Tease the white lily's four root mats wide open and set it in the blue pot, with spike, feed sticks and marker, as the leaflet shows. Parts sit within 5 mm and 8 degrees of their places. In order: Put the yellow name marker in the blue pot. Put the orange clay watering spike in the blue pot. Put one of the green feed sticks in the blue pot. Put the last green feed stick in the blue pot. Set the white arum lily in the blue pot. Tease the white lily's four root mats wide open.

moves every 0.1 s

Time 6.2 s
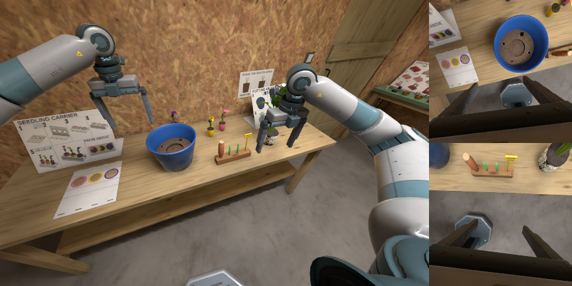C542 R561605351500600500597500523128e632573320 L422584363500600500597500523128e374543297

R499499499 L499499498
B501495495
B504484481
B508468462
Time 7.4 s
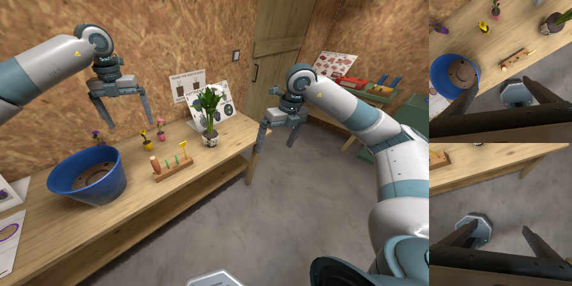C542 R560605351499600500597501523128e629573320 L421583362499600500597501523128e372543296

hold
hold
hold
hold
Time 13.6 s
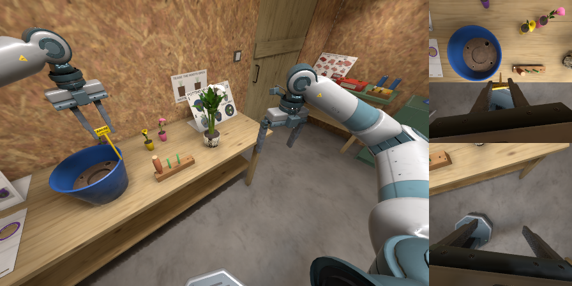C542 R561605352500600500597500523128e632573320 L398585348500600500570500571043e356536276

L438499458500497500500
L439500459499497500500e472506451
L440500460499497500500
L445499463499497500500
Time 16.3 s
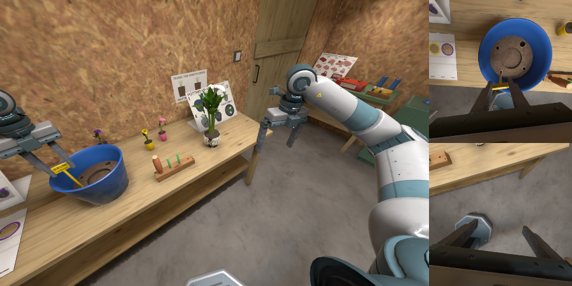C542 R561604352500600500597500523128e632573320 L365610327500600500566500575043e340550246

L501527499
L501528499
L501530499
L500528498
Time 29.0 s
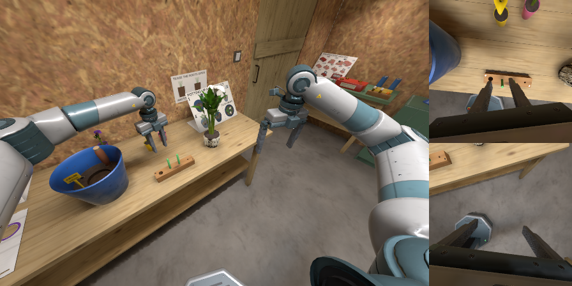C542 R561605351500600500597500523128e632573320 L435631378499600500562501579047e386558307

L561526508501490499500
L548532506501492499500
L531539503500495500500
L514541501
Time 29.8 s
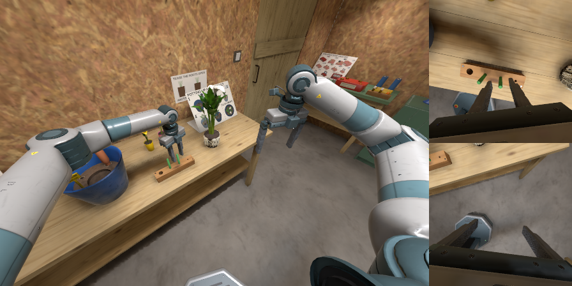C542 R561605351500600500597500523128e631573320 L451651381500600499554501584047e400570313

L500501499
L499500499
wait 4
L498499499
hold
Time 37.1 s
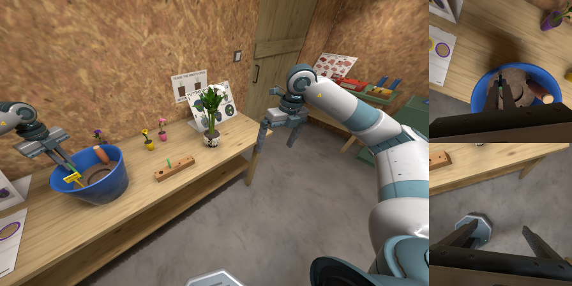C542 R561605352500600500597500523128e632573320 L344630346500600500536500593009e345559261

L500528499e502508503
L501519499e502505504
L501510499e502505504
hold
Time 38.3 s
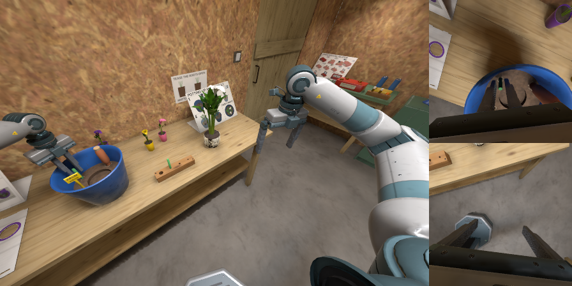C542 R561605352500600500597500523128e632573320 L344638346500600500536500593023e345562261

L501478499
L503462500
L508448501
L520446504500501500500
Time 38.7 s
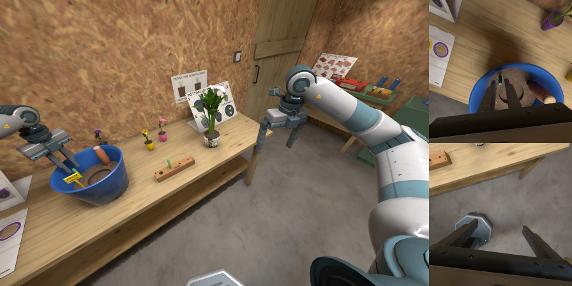C542 R561605352500600500597500523128e632573320 L344629346500600500536500593023e345558261

L538454509500503500500
L554467514500504500500
L564477517500504500500
L568483518500504500500
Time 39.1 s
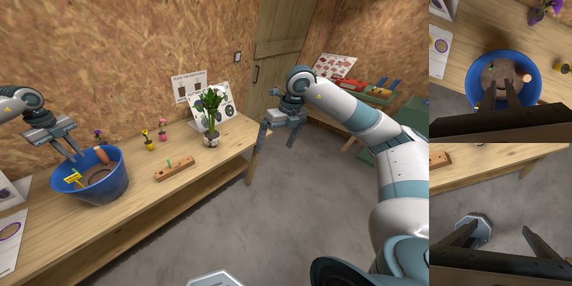C542 R561605352500600500597500523128e632573320 L358617350500600500539500592023e347553265

L570486518500504500500e520492533
L571491518500504499500e523491536
L571496518500504499500e525495537
L570502518500505499500e527500538
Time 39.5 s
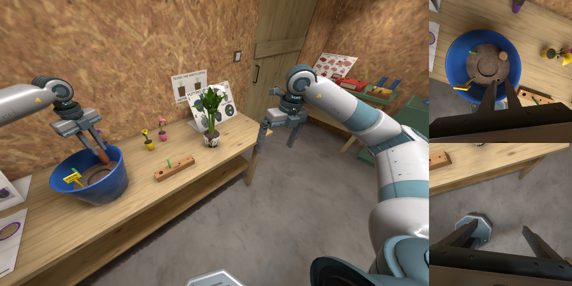C542 R561605352500600500597500523128e632573320 L381613357500600500543500590023e353550275

L570508518500505500500e529504538
L569515518500505500500e531507538
L567520517500504500500e533509538
L566524517500504499500
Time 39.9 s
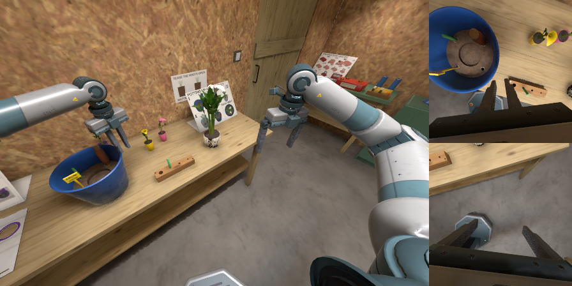C542 R561605352500600500597500523128e632573320 L403617363499600500548500588023e363551287

L564529516500504499500
L563532516500504499500
L562533516501504500500
L559535515501504500500
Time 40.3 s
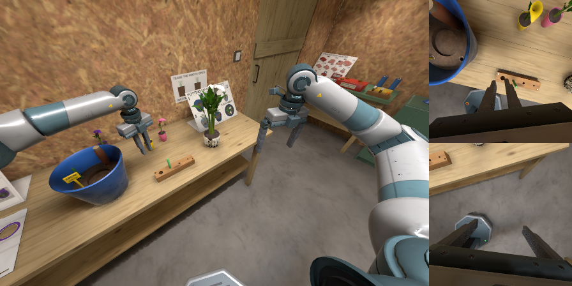C542 R561605351500600500597500523128e632573320 L423626368500600499552501586023e374556299

L554537514501504500500
L542541510
L527544506501502499500
L512543502
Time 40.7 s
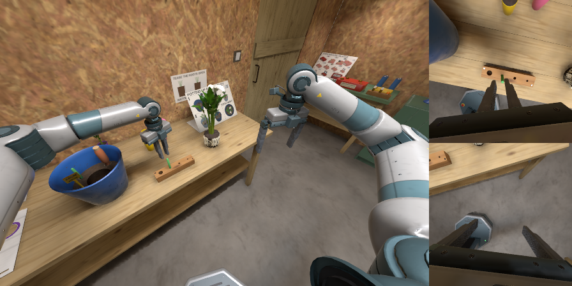C542 R561605351500600500597500523128e631573320 L438639372500600499554501584023e385564306

L504538500
L500528499
L500516499
hold
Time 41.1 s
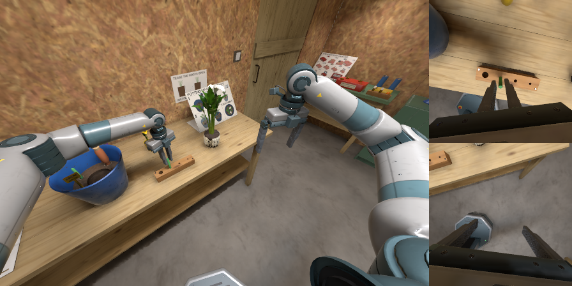C542 R561605351500600500597500523128e632573320 L439650373500600500555500584023e387570306

hold
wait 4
L498499499
hold
hold
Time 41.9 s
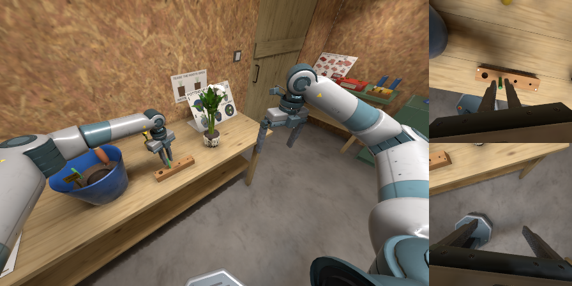C542 R561605351500600500597500523128e631573320 L439650373500600500555500584023e386570306

hold
L499499498500500500476
hold
hold
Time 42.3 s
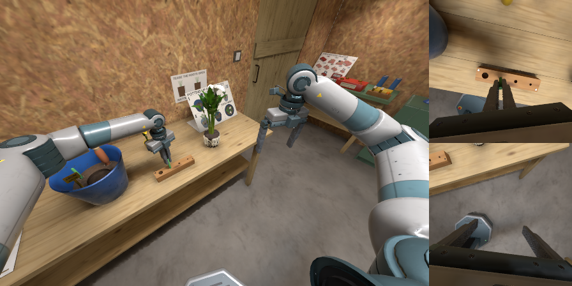C542 R561605351500600500597500523128e631573320 L439650373500600500555500584009e386570306

hold
L500497499
L500486499
L499472499
L497457498
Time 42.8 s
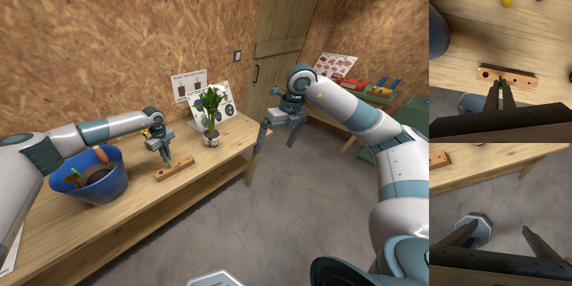C542 R561605351500600500597500523128e632573320 L439646373500600500555500584009e386568306

L492448496
L483445491500498500500
L472445486500497500500
L462448482499495500500e472470480
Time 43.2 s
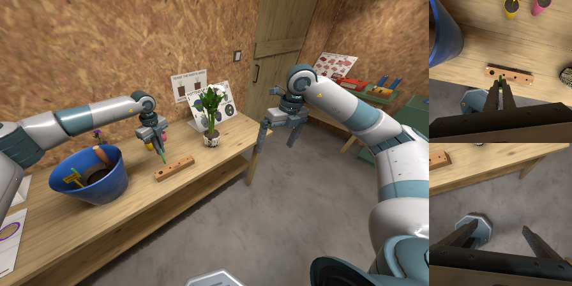C542 R561605351500600500597500523128e631573320 L433629370500600501553499585009e381559304

L455450479499495500500
L451452477499494500500
L450453477500494500500
L449455476500494500500
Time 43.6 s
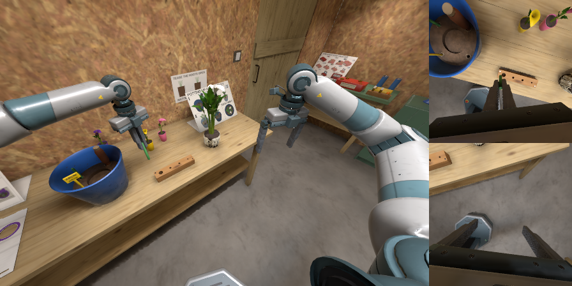C542 R561605351500600500597500523128e632573320 L418614364500600501548499588009e370550295

L448457476499494500500
L446461474499494500500
L444466474499494500500
L442475473500494500500
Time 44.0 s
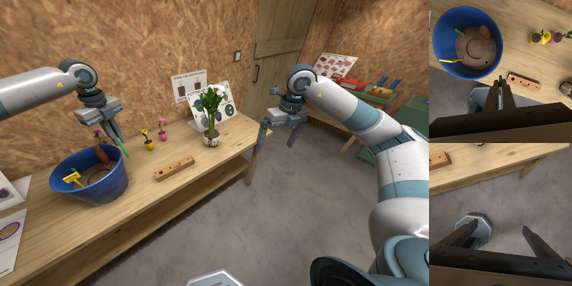C542 R561605351500600500597500523128e632573320 L401601356501600500542499591009e360545284

L443485473500494501500
L451493477e479498470
L463497482499496501500
L477498489
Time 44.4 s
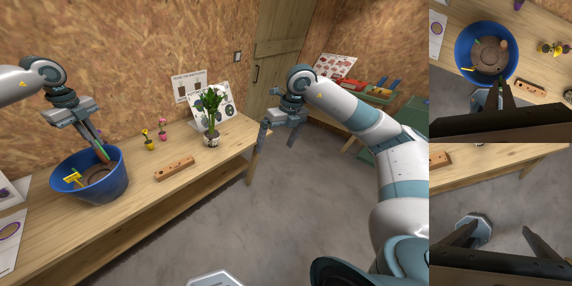C542 R561605352500600500597500523128e632573320 L386599349500600500537500593009e352544273

L488499494
hold
hold
hold
L500512499
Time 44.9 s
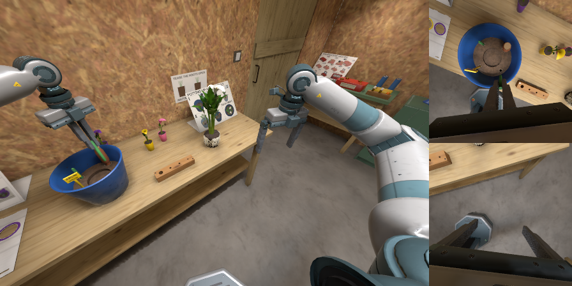C542 R561605352500600500597500523128e632573320 L384599349500600500536500593009e351544271

L499528499
L499546499
L499556499
L499555499
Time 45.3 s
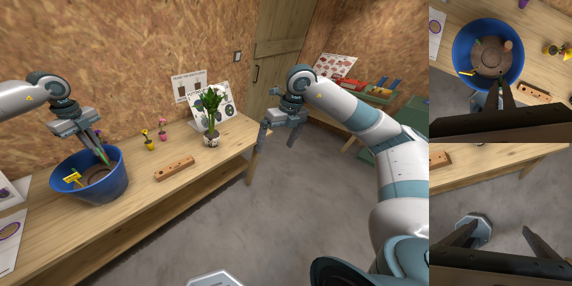C542 R561605352500600500597500523128e632573320 L384611349500600499536501593009e350550271

L500549498
L500538498
L500530498
L500527499e501512502
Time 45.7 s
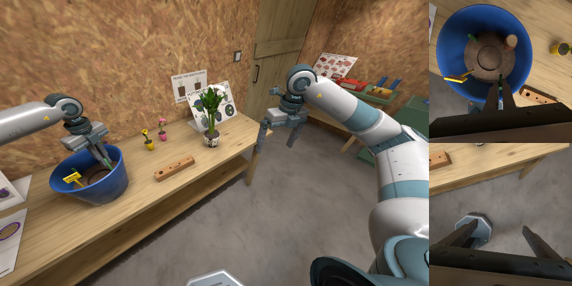C542 R561605352500600500597500523128e632573320 L384625348500600500536501593009e350556270

L500528499e501509502
L500530499e502511503
L500529499
L500520499
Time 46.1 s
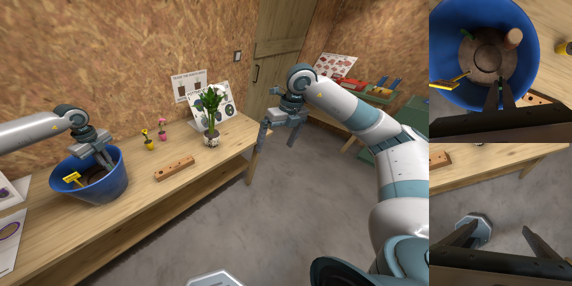C542 R561604352500600500597500523128e632573320 L384634349500600500536500593009e350559271

L500510499501500500500
L500503499
hold
hold
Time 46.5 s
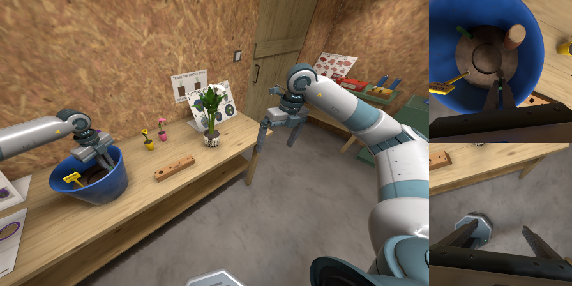C542 R561604352500600500597500523128e632573320 L384637349500600500536500593009e350561270

hold
R494500494496500502500e500496501 L500500499500500500515
R488502489491501504500e500492502 L500498499
R481502482486502507500e499490503 L500486499
R476503477482502509500e499492503 L501470499
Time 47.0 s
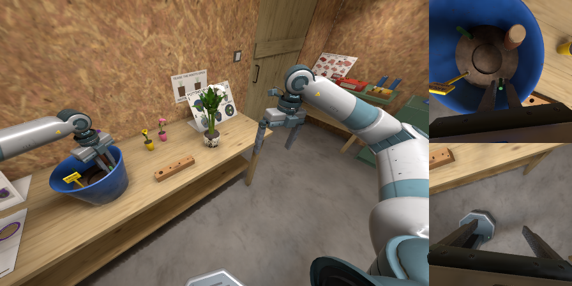C542 R558605349497600492597505522128e632571321 L384637349500600500536500593024e350561270

R474502474479503511500e497492504 L505454502
R474500473478503511500e495495505 L511448505501502501500
R474498474477503510500e494500506 L521456513505508502500
R475496475477504509500 L531470521509513504500
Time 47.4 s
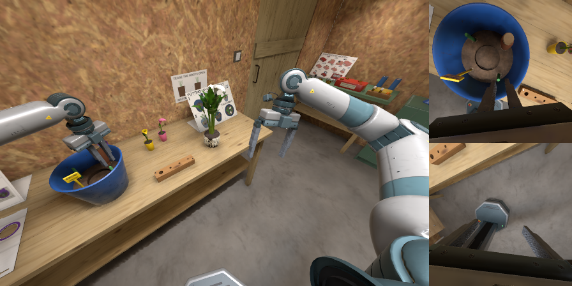C542 R550606341485594470596521516128e631569322 L386622350499600502538499592024e351554272

R475494476477504508500 L540485528512517506500
R476492476477504508500 L547493532513519507500
R476489477477504507500 L550497534514520507500
R477487477476504506500 L553499535514520506500
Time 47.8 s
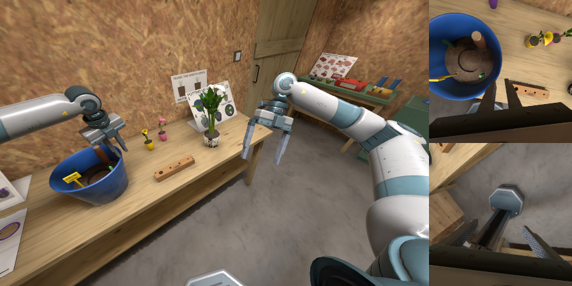C542 R542604334475582448595532505128e628572324 L400618360494599516556490582024e356552279

R478485478476503505500 L554501536515520506500
R478483479475503504500 L555502536515520506500
R478481480475503503500 L555503536515520506500
R479480481475503502500 L554504535514520506500
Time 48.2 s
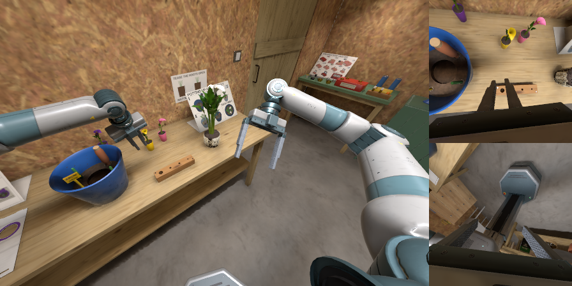C542 R535599327470563429593536492128e623576327 L417619372492594533574483566024e363554288

R479479483476503502500 L552505534514520507500e526506526
R480478484476502501500 L551505533514520507500e528507526
R479477486475502501500e483511509 L551506533515520506500e527508524
R479476488475501500500 L552507533515520506500
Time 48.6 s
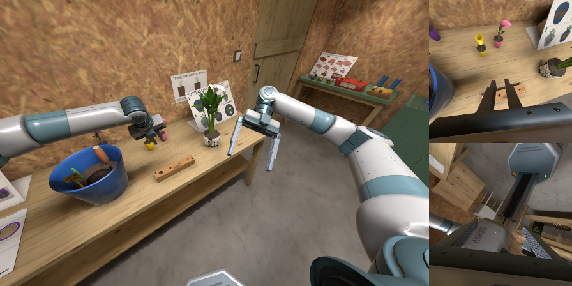C542 R529593322467545417592534482128e618580329 L432621382494589546586481547024e372556297

R479475490475501500500 L553508533515520506500
R479476491475500499500 L554508533515521506500
R480476492475500498500 L554509533515520506500
R480476494475499498500 L555509534515520506500
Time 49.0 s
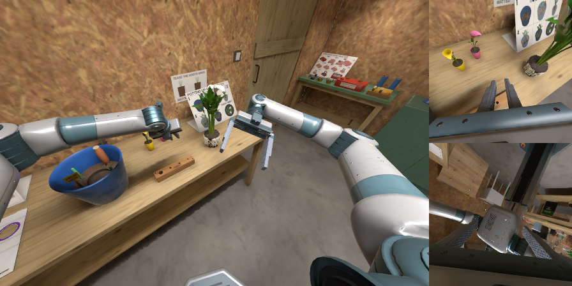C542 R523586320467520408592527473128e612584332 L449624393500580560595482524024e381560304

R479476497475499498500 L555509533515520507500
R478476498475499497500 L555509533514520507500
R478478500475498497500 L555509533514520507500
R478478501476497497500 L555508533515520506500
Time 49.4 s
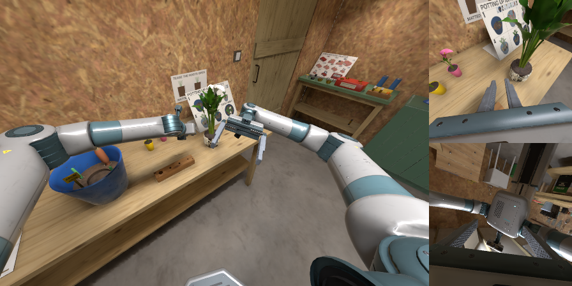C542 R516578319468495405593516468128e606590333 L467627404509570571599488500024e393565310

R478479503476496497500 L553509531514520506500
R479481504477496497500 L550508529514518505500
R482483504481497497500 L541506524511515504500
R486487503486498498500 L531504517509511503500
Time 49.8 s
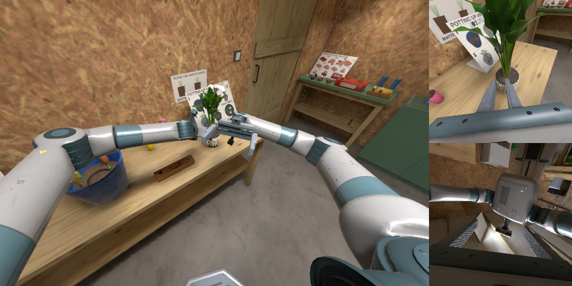C542 R509571320472469409595503470128e599595335 L486631415522559578597497475024e404571314

R491492501491499499500 L517501510506507502500
hold
hold
L499499499
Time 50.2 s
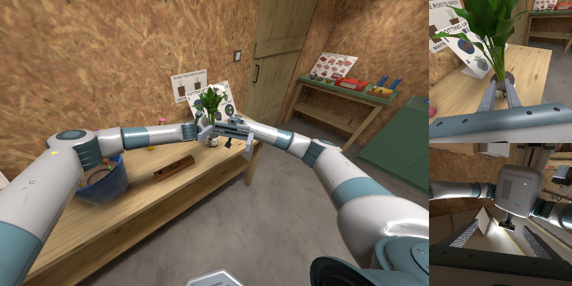C542 R507570321472463411596500470128e597597335 L490631418525556579595500469024e407573315

hold
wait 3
R499498497
hold
R499498497
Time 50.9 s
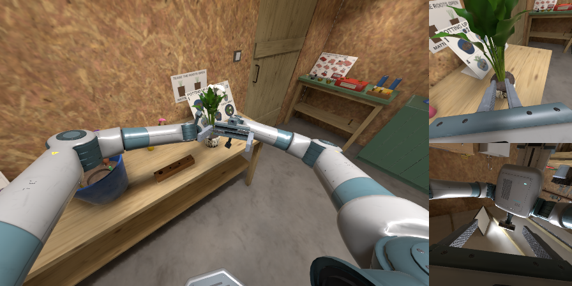C542 R507569321472462412595500470128e597597335 L490631418525556579595500469024e407573315

hold
hold
L504504511500500500540
L509510522500500500540
L514516534500500500540
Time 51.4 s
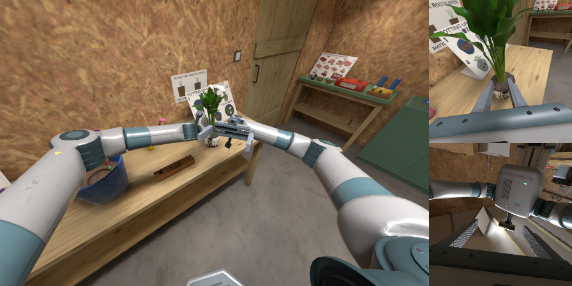C542 R507569321472463411595500470128e597597335 L491632420525556579595500469039e410573316

L516518538500500500526
L515517537
R499499498 L513515534
L510513529
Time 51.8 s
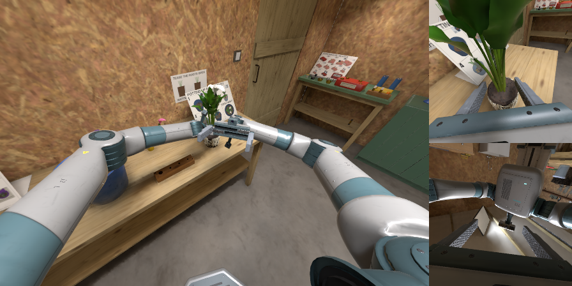C542 R507569321472462412595500470128e597597335 L496639433525556579595500469080e424576319

L508510525
L505505517
hold
hold
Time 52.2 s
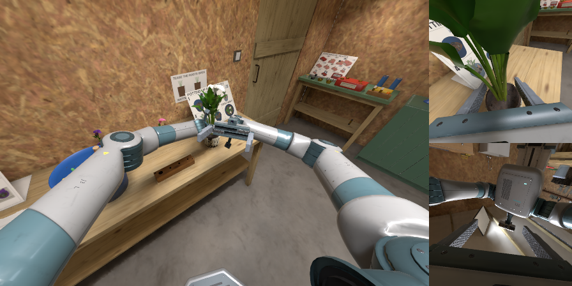C542 R506569320472462411595500470128e597597335 L498642440526556579595500469080e434578320

hold
hold
hold
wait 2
L500499497
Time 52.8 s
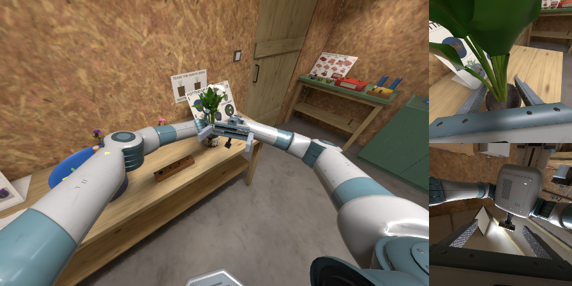C542 R506569320472463412595500470128e597597335 L499642441525556579595500469080e435578320

hold
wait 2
R499499498500500500468 L499498497500500500460
L499498497500500500460
L499498497500500500460
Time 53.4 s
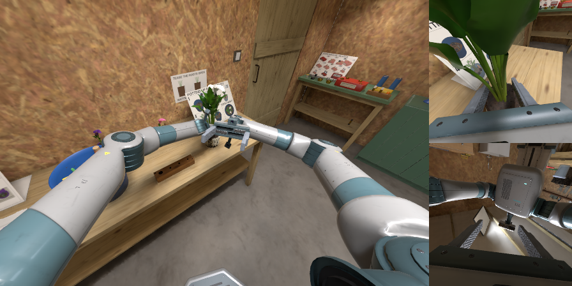C542 R506569320472462412595500470096e597597335 L499642440525556579595500469047e435578320

L499499497500500500460
L500499497500500500461
hold
L498497498
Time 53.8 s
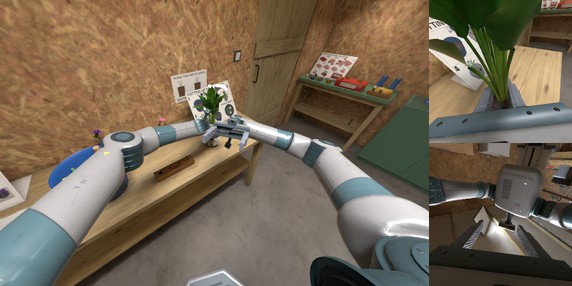C542 R506569320472462412595500470096e597597335 L499642440526556579595500469034e434578320

L498488498
L498475498
L499459498
L499448496
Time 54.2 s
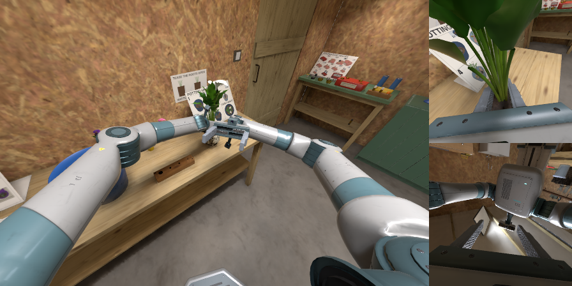C542 R506569320472462412595500470096e597597334 L499635440525556579595500470034e433574320

L497442492
R498499499 L495439488500501499500
R494497501496498499500 L493435483500502499500
R489495504492497499500 L491433480500503499500
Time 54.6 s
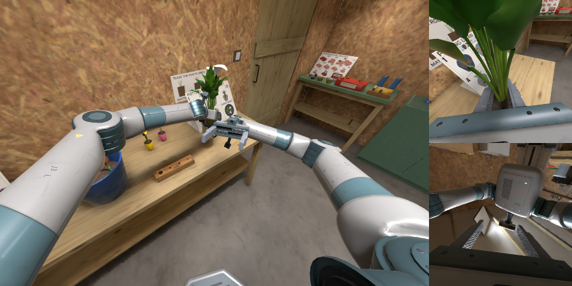C542 R506569321473461412596499471096e597597334 L497616437526556578595500469034e426561321

R483492507486495498500 L491430477501504500500
R479490510481494498500 L490430476501504500500
R476490512478493497500 L490429475
R475490513477493497500 L490430475500503500500
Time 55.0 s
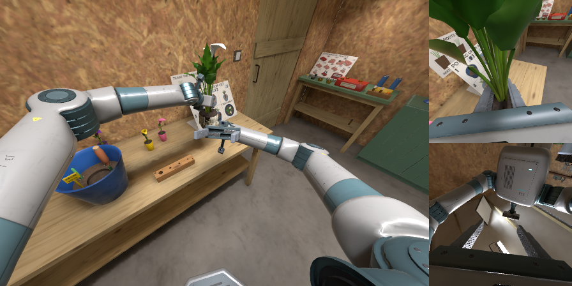C542 R500566324478445420597491479096e589602335 L494594430529556578594500465034e416546318

R473491514477492497500e468518500 L490430475500503500500
R472493515477492498500 L490430476500504500500
R471495516478491498500 L490429476
R471498517478491499500 L489429476501503499500
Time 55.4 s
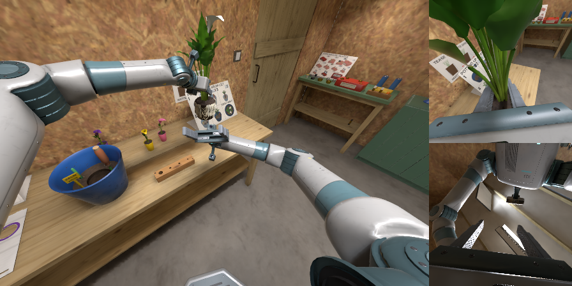C542 R491565330483427434598485491096e579608335 L491573423531557576593500462034e409532314

R470500518478491499500 L489430473501503499500
R470502518477491500500 L487432470501504499500
R469504519477490500500 L485436464500504500500
R468506519477490500500e458520490 L482440459500504500500e472469474
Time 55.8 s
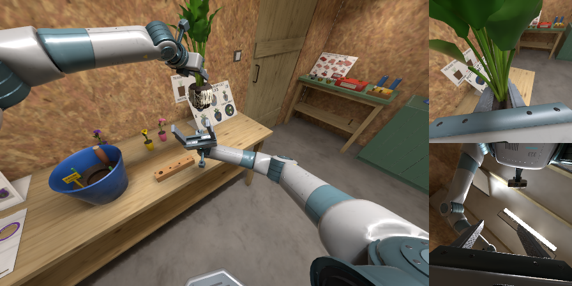C542 R481566337489413453599484506096e567616332 L487553413534556575591500459034e402520307

R467509519478489500500 L479448452500504500500e467472470
R466511519478490501500 L477455447501504499500e462477467
R466514519478490502500 L474466441501504500500e458483465
R466516520478490503500 L473474438500504500500e455488463
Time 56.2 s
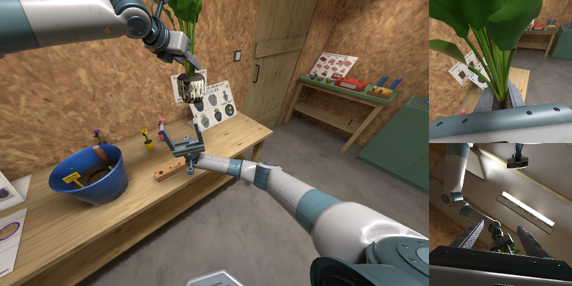C542 R471569343494404474597489520096e554622329 L480539397537556574589500455034e390511296

R466518519479489503500 L471483435500504500500e453494461
R467519518480490503500 L471490434500504500500e453499460
R473516514483492502500 L471495433500504499500e454502458
R481512511487494502500 L472497435e456504457
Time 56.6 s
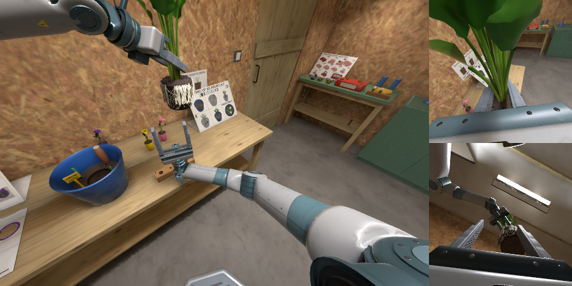C542 R461576349499400494595497532096e540627323 L471537377540556573587500451034e375509283

R489507506492496501500 L475498439500503500500e461505459
R495503503 L478498446500503500500e467506463
R499501501498499500500 L484498458
L489498469
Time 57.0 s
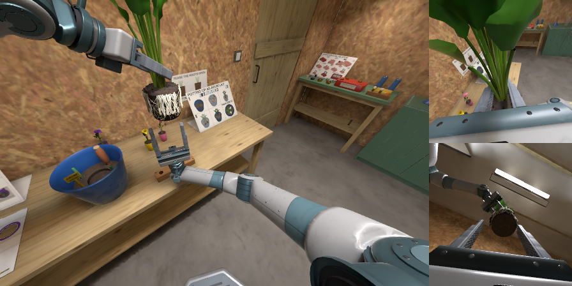C542 R458577351500400499594500535096e537628321 L464537360542556572586500449034e364510271

L494499481
L497498489
hold
hold
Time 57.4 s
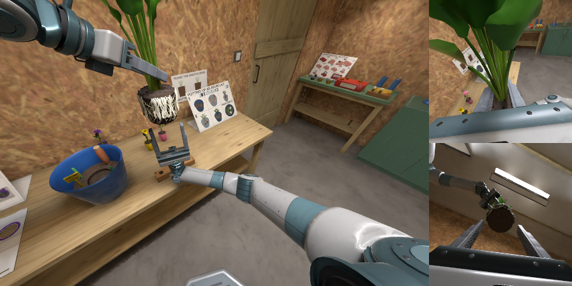C542 R458577351500400500594500535096e537629320 L462537357543556571586500449034e361511267

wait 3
R502498499 L502498499
R503498499 L503498499
R504498500 L504498500
hold
